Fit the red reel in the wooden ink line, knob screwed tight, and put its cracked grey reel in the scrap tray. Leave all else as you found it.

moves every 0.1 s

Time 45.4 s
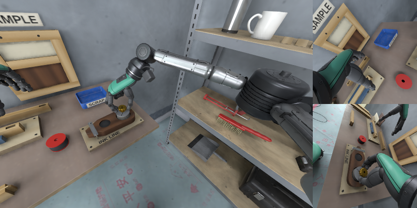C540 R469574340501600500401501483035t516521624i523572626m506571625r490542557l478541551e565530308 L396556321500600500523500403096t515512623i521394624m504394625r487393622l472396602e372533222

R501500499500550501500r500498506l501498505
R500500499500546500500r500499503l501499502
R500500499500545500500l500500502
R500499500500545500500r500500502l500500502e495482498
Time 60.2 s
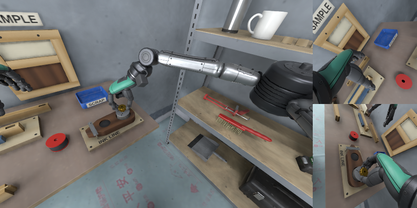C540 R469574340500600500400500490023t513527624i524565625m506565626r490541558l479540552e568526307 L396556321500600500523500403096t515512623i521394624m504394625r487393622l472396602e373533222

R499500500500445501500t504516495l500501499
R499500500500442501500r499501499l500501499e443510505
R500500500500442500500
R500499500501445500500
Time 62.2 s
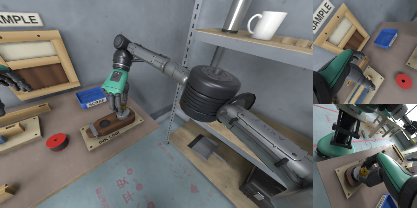C540 R469573340500600500474500404023t515527624i524566625m506565625r490543556l478542551e525530304 L396556321500600500523500403096t515512623i521394624m504394625r487393622l472396602e373533222

hold
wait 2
Li501500500r500505501
Lm501500500r500528499l501515506
Li502500500m502500500r501560477l505546502
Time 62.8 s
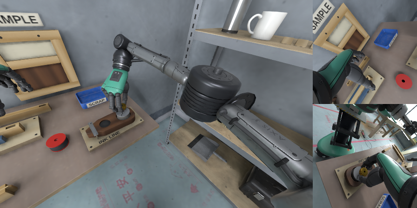C540 R469573340500600500474500404023t515527624i524566625m506565625r490543556l478542551e525530304 L396556321500600500523500403096t515512623i522395624m505394625r487414622l473406607e373533222

Lr502557452l507562477
Lr505531449l506545454
Lr502506470l504516459
Lr500500490l501501482
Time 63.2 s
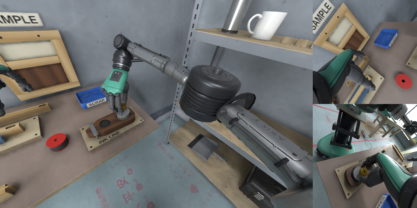C540 R469573340500600500474500404023t515527624i524566625m506565625r490543556l478542551e525530304 L396556321500600500523500403096t515512623i523394624m506394625r490460568l478462563e373533222

Ll501500496
R501497499 Lt500496501i500507501m500504500r500500499l500499497
R501490500 Lt500490501i500513501m500510500r500500499l500499497
R503483501500503500500 L506500501t500489501i501514500m500512500
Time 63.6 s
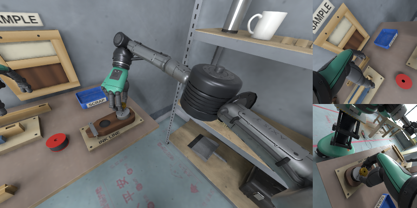C540 R469570340500600500473500404023t515527624i524566625m506565625r490543556l478542551e526529304 L396556321500600500523500403087t515505624i523405626m506401625r490460567l479461560e373533222

R509479502500509500500t501513497i498492498m501494498 L519500504500502500500t500488500i501504500m500512500
R518481504500516500500t501515496i498491498m500493497e541492512 L535500508500505500500t500495500i500504500m500505500
R528488507500522500500t501517496m500492497e556495513 L548500512500507500500t500495500m500504500
R534495508499526500500e563500509 L554500514500508500500t500493500i500506500m500503500r500500499
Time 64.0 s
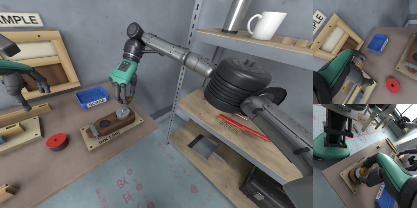C540 R477564342500600501451501413023t515527624i524565625m506564625r490543556l478542551e540526308 L411556325500600500516500401071t515496624i524411625m506410625r490460566l479461560e374533229

R536500508499529500500e565504504 L555501514500509500500t500499500i500501500m500501500
R536501509500530500500i499491497e563504498 L555500514500509500500t500501500m500501500
R536501508500531500500e560503493 L555500513500510500500t500502500
R535501508500530501500e555502489 L556501513501510500500
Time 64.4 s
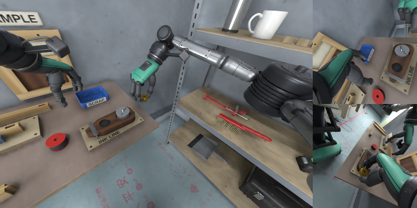C540 R492564346500600500419500442023t515527624i524565625m506564625r490543556l478542551e566527307 L434557331500600499502499400069t515495624i524412625m506411625r490460566l479461560e380534244

R534501508500529501500 L556501513501510500500
R531501507499526500500 L555502513500509500500e524497534
R526500506499522500500 L555503513500509500500e527497533
R518500504500516500500 L552508513501508500500r500500501e527500529
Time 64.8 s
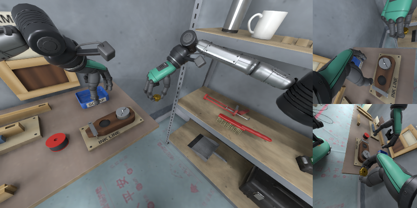C540 R504565349499600500404499474023t515527624i524565625m506564625r490543556l478542551e584528301 L457558337500600500489500401069t515495624i524412625m506411625r490460566l479461560e390533258

R509499502500509500500 L545519511501507500500
L534528508500506500500
L520531504
L509525502501502499500
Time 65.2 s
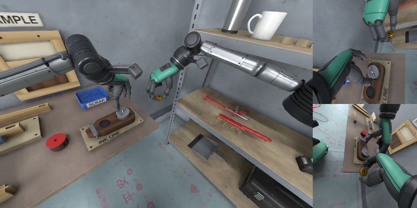C540 R505565349500600499402499479023t515527624i524565625m506564625r490543556l478542551e587528300 L469569340499600499482499402069t515495624i524412625m506411625r490460566l479461560e398537265

L503513500
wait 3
R500500500
hold
Rt503517495
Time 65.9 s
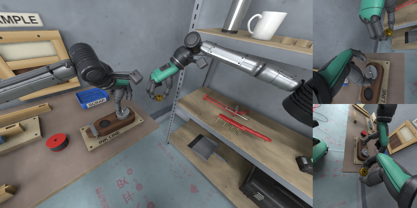C540 R505565349500600500402499478023t515527624i524565625m506564625r490543556l478542551e587528300 L469571340500600500482500402069t515495624i524412625m506411625r490460566l479461560e398539265

hold
hold
hold
L497510497
